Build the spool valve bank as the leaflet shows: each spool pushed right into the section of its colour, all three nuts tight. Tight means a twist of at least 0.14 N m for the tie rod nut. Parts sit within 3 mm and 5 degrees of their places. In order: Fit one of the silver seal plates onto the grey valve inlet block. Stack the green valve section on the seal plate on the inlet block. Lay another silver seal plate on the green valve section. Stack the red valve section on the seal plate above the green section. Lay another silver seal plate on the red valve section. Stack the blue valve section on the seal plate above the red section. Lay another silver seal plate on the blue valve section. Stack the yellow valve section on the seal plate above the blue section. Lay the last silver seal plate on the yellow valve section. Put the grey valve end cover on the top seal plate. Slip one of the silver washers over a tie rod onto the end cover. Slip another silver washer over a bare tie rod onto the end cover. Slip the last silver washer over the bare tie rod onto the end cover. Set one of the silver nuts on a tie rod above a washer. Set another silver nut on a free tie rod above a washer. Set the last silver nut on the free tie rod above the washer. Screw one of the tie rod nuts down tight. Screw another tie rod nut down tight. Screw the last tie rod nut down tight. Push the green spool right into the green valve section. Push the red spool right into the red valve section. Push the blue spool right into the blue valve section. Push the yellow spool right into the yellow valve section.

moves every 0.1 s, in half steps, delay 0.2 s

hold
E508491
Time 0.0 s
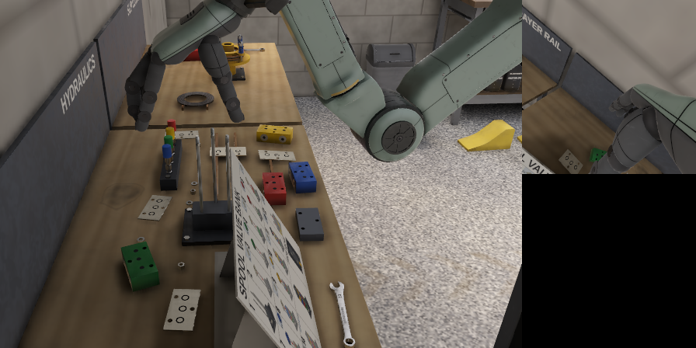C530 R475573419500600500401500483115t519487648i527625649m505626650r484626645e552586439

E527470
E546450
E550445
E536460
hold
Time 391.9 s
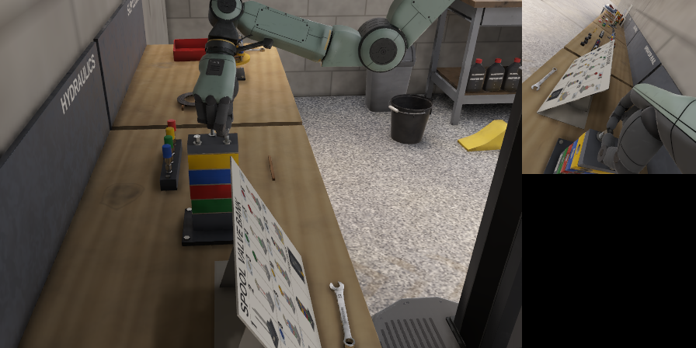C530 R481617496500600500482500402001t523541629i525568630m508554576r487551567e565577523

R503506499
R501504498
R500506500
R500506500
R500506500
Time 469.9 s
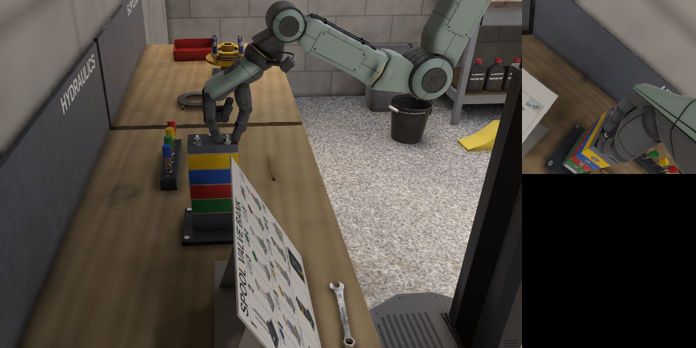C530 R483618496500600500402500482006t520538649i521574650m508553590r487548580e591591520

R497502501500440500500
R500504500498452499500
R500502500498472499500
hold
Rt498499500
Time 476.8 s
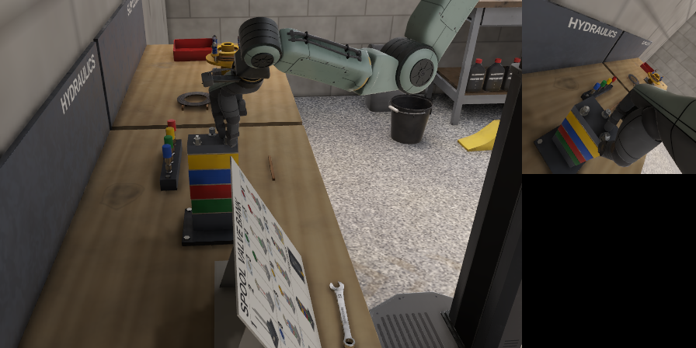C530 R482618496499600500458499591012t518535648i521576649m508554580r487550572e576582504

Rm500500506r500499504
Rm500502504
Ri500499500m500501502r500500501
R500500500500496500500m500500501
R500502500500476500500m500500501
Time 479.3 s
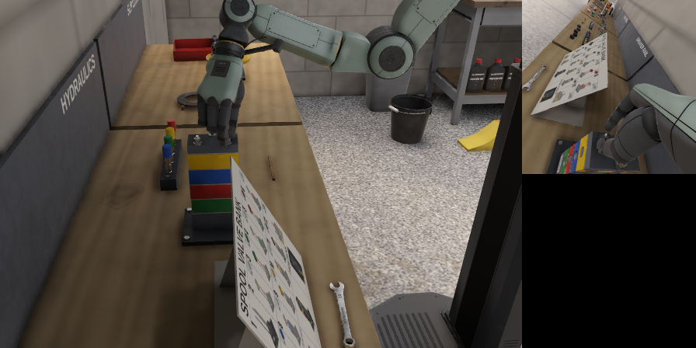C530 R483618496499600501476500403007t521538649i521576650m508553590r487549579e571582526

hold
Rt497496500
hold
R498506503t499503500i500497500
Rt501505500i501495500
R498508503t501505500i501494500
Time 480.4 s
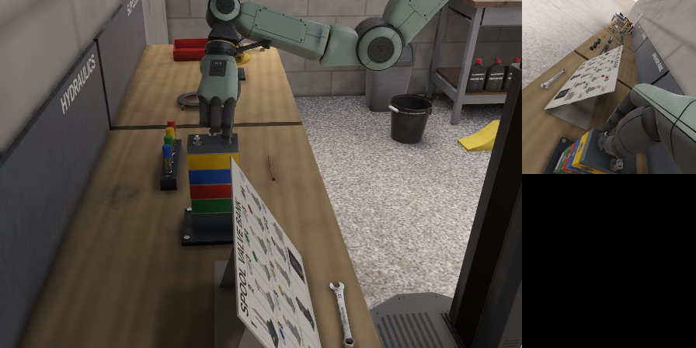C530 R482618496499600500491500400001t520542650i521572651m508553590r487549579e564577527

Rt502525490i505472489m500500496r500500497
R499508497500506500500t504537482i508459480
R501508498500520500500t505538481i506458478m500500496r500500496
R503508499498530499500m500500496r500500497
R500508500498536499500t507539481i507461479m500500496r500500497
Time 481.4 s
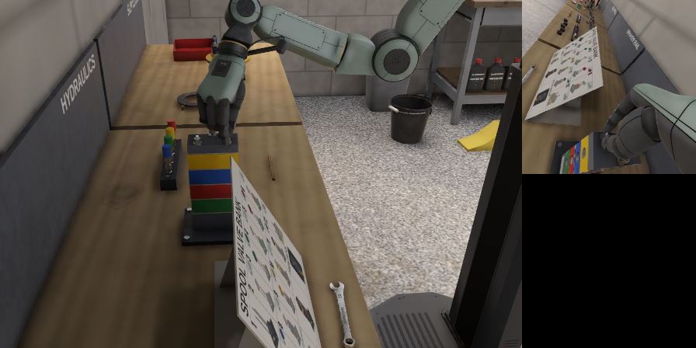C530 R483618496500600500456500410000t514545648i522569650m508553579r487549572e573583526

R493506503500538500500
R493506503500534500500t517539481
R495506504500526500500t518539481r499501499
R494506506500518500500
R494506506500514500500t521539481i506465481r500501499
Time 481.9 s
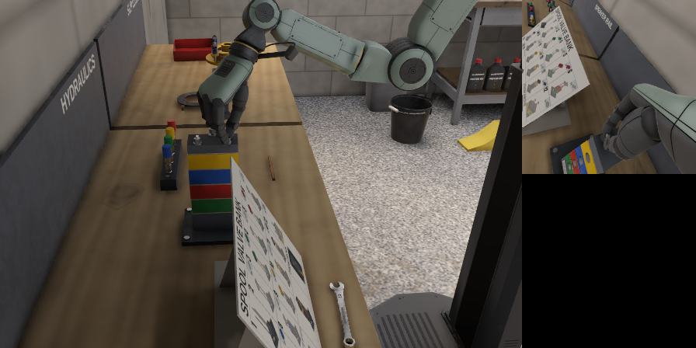C530 R483618496500600499429500429000t510546647i524567650m508554576r487551568e581588525

R494506506502514501500
R494506506502514501500
R496506507500516500500t523540480
R495506509500526500500
R495506509500536500500t525540480i506466482
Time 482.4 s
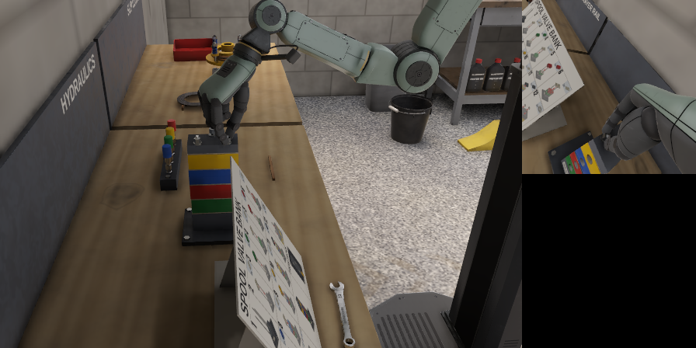C530 R483618495500600499421499438000t509546647i523566650m508554576r486552567e584589524

R495504509500540500500
R499500502500490500500t528540479
hold
hold
hold
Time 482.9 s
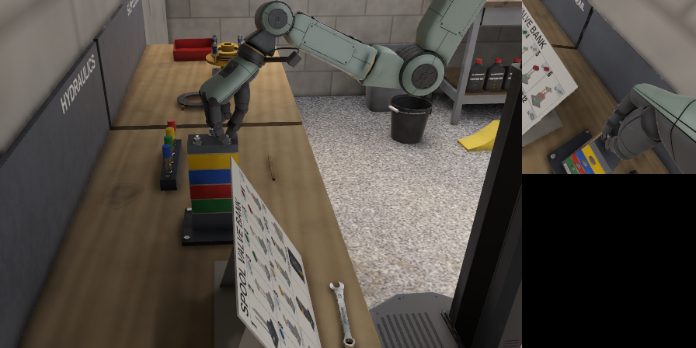C530 R483618495500600499416499446000t508546647i523566650m508554576r486552567e587590523

hold
Rt518528489i503478490
Rt505507499i500495498
Rt501500500i501500500
Rt501500500i501500500
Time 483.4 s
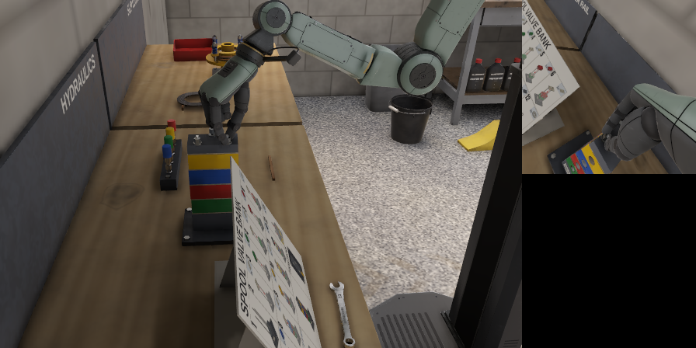C530 R483618495500600499416499446000t508545647i522566650m508554576r486552567e586590523

Rt501500500i500501500
R498502503t502499500
Rt502497500i500503500
Rt507491500i499508499m500499505r500498504
Rt511490501i498510499m500500507r500497507
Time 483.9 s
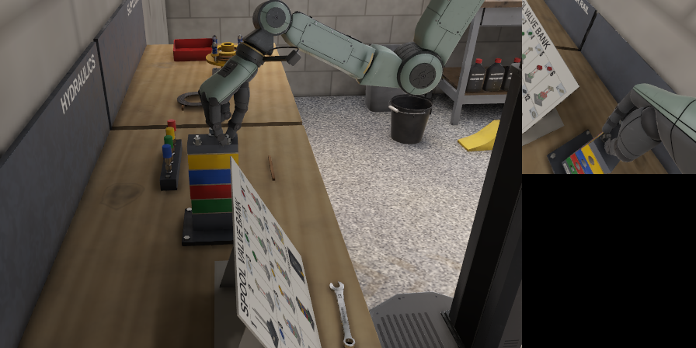C530 R483618495500600499416499446000t507543647i523569650m508554576r486552567e586590523

Rt512491502i497509500m500500507r500498509
R500494500t511495502i499502501r500499507
R501476498t508497501i499497501m500500503r500500505
R497462501500504500500t501502500i500496500m500500503
R489472510500518500500t497504500r500500502
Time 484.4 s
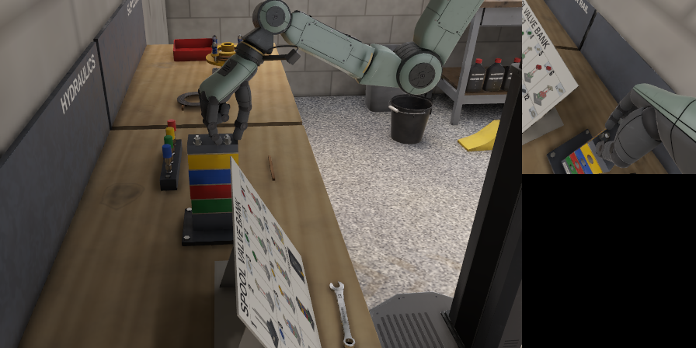C530 R483617496500600499416500446015t522533649i521579650m508553584r487549577e586590523

R481488521500530500500t496503500m500500503
R472496532502542501500t497502500
R466500538503548499500
R470506531503546499500m500499502
R478512522502536501500
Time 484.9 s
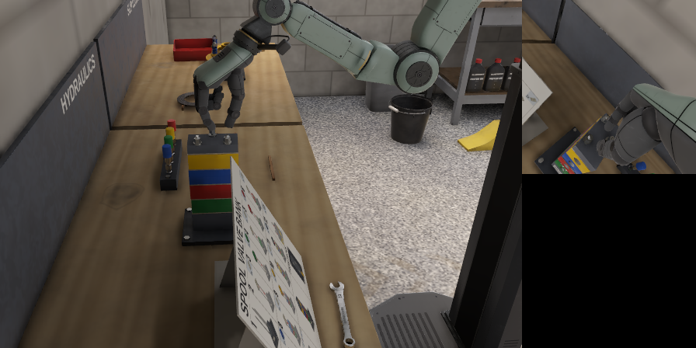C530 R479612500500600499406499466009t520536649i521576650m508553588r487549580e584589523

R490526513502520501500
R498532503502510501500
R500520500
R500504500
hold
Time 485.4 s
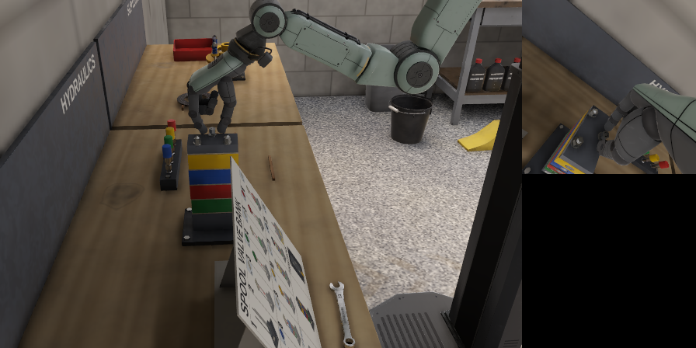C530 R474618505500600500400500494009t519536649i521576650m508552590r487549580e584589521

hold
R491500511500498500500t500503500i500499500
R485500514498498499500t500503499i500498499
R488500488t501511497i501490497m500500497r500500498
R501500463t502519494i503483494m500499496r500500496
R520498466t505526492i503480493m500500496
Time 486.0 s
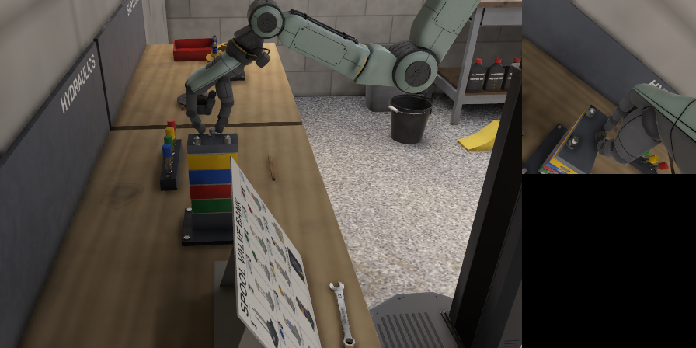C530 R472618507500600500400500493007t519537649i521575650m508552590r487549580e583588522

R531498483t508525492m500500496r500500496
R518500520t506515495i501494498m500500496r500500497
R501500545t503507498i500498500m500500496r500500497
R479502543t502491503i498514505m500499504r500500506
R465502535502502501500i496518506m499501508
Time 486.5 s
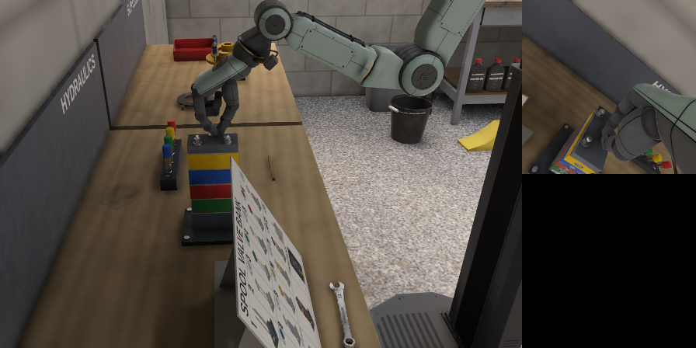C530 R476618502500600500400500492000t518548646i523561645m508552583r487549574e586590521

R468502534i495524507r500500505
Ri494531509
R494504510498500499500i493536510 B500500500
Ri492540510
Ri495521503
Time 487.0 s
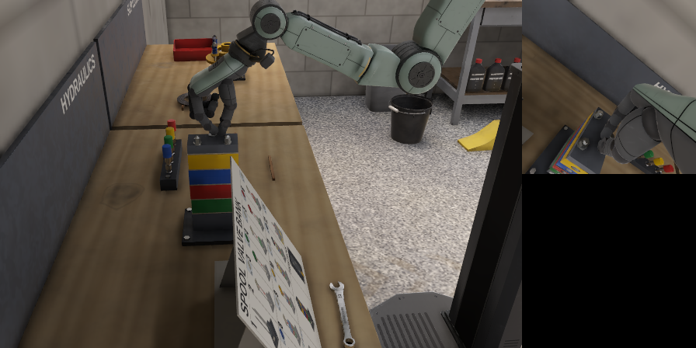C530 R474618503500600499400500491000t519538649i525553643m508553590r487549580e584588522

R500506500i499503500
R503506490i500496499
R500506493503500499500i501493498
R491506507504502498500i501492498
R488506512504502498500i501492498
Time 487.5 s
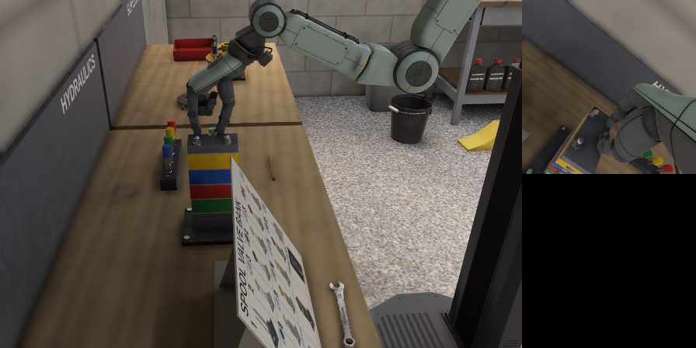C530 R474618504500600498400500491012t520538649i519586653m508553590r487549580e584589522

R494506487503502499500t499502499i500493498
R504506465t498505499i500494499
R521504473t500507498i500496499m500500499
R531504500t502511497i502491498m500499497r500500498
R522504529t502517495i503484495m500499496r500500496
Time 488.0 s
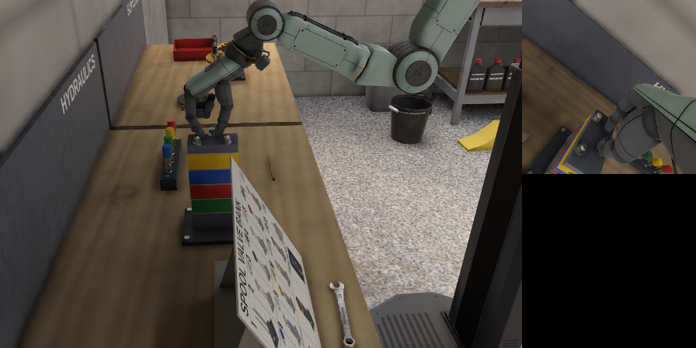C530 R473618502500600500400500492007t519538649i521575650m508553590r487549580e583588520

R501502545m500500496
R475500534t499490503i498508503m500500499r500500499
R465500519t499490503i496512504m500500504r500500504
R474500496i495516505
R496502476t498498500i497511502
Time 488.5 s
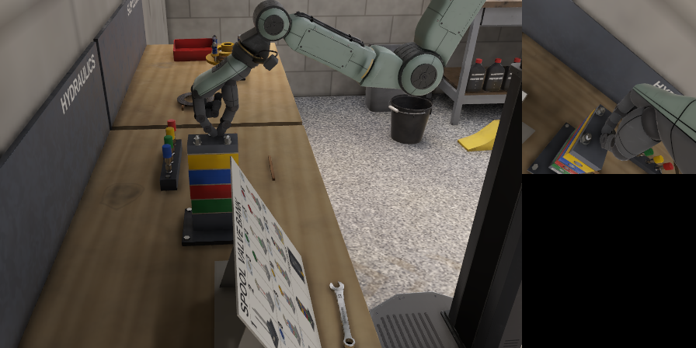C530 R475618503501600500400501490000t520546647i524561646m508552585r487549576e585589521

R522504476t498503499i498508501
R534506490
R522506518i499501500
R500506539i499497500
R476506532i500496499
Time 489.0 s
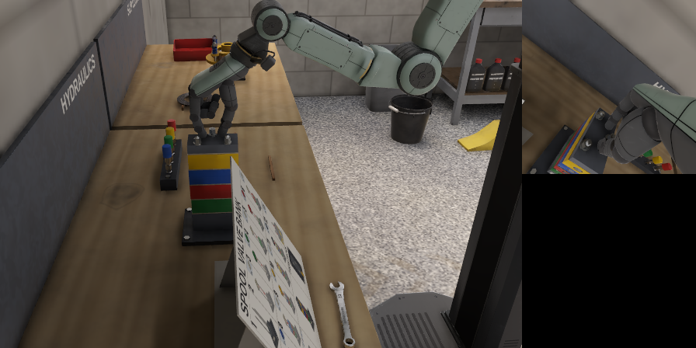C530 R476618502500600501400500492009t519539649i520581651m508552590r487549580e586589520

R469506505i500495499
R481506470i499497499
R502504454i499500500
R523504465t503505499
R532504498t502504499
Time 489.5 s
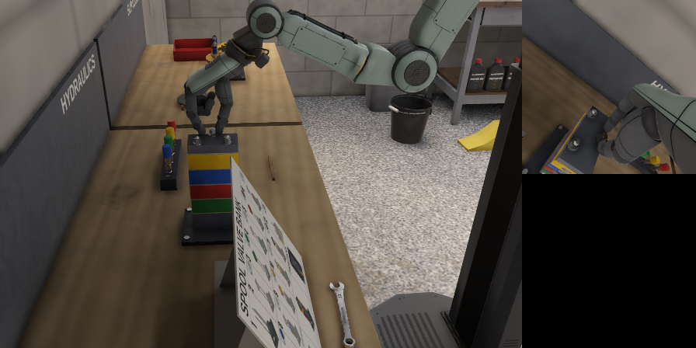C530 R472618505501600500400501492009t516535649i521574650m508552590r487549580e582588521

R521504531t501501500
R500504547i499499500
R477504531
R471506506i500495499
R481504473i500498499
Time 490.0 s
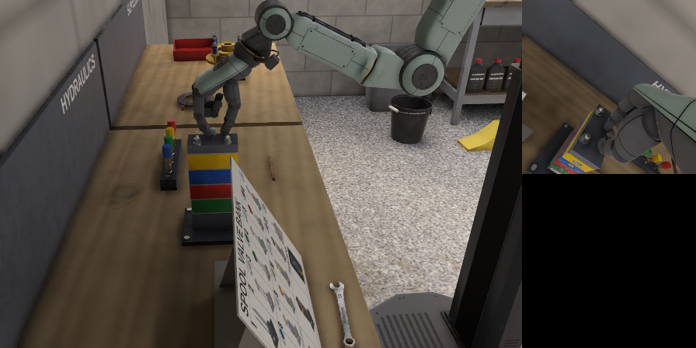C530 R476618505500600500400500491007t520539649i520578651m508552590r487549580e586590522

R501504456i499501500
R522504467i499501500
R531504495t502503499
R520504528
R501504545i499501500
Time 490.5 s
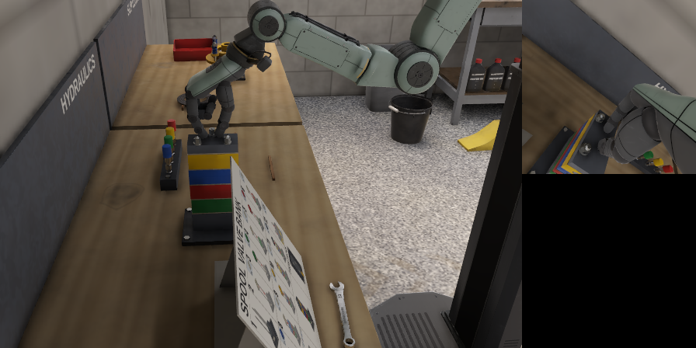C530 R474618501501600501400501492004t519539649i521572650m508552590r487549580e584589520

R478504533t500499500
R470504508i500496499
R483504474i500499500
R501504456t500501500
R522504467t503505500
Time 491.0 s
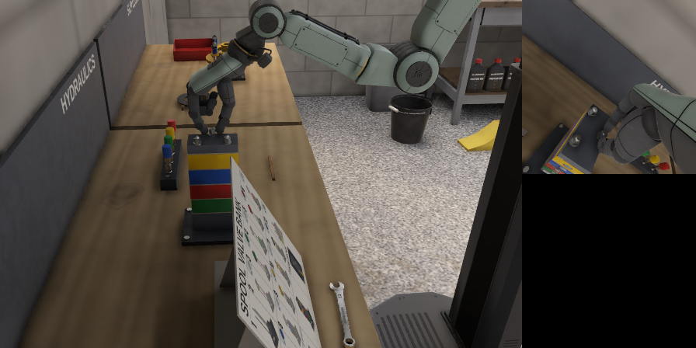C530 R473618506501600500400501492005t519538648i521572649m508552590r487549580e583588522

R531504495
R522504529t500501500
R500504547i500500501
R476504532
R470506508i499496499
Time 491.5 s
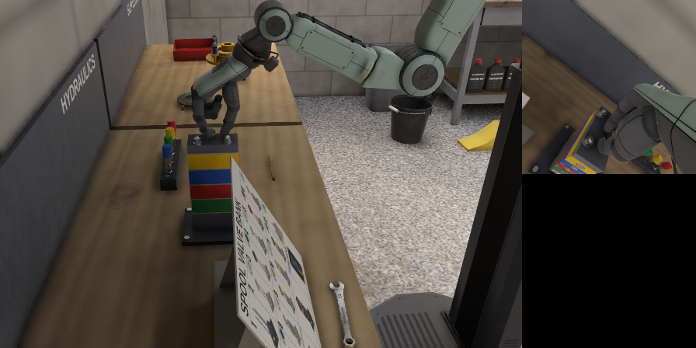C530 R477618503500600501400500492004t520540649i521574650m508552590r487549580e586590521

R483506474
R501504456
R522504467
R531504495t502504499
R520504528t501501500i499501500
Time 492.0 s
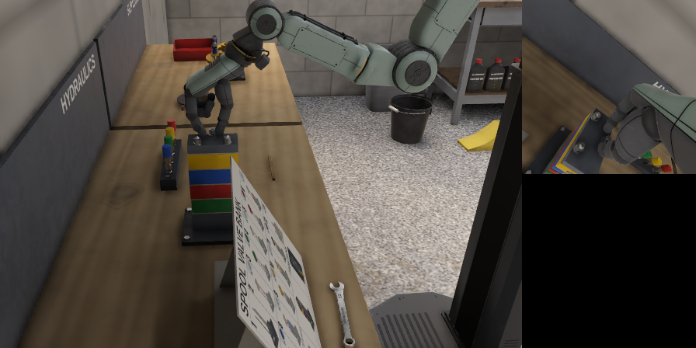C530 R473618502501600500400501492007t518536649i521572650m508552590r487549580e583588520

R507504546
R501504533
R501506517i500495499
Ri501494499
Ri501493499
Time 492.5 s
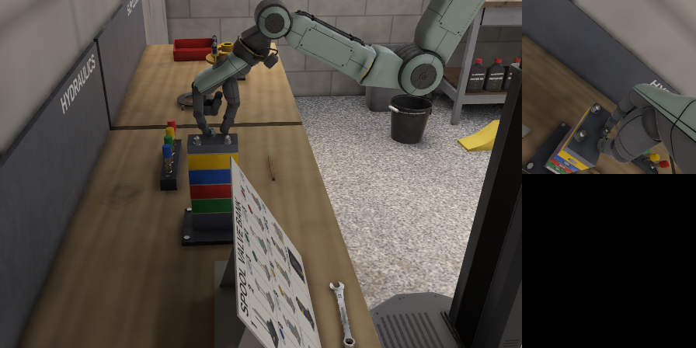C530 R476618506500600500400500492007t520539649i520579651m508552590r487549580e586590522

R497506501
R481506500i501492498
R473506491i501493498
R482504468i500497499
R501504456i499502501
